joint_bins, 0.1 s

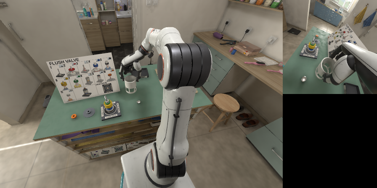R joints 18 14 93 12 94 -119, 568 -12 167, -12 8 -99, 42 91 3, 48, tips 21 20 176, 21 115 178, 9 64 89, -14 60 80, -31 59 72. Torso joints 462. Camera 15 127 647, 62 -24 -75, -37 -93 0

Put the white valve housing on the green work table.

129 131 131 131 122 125 61 128 128 128 128 128 128 128 128 128 128 128 128 128 128 128 128
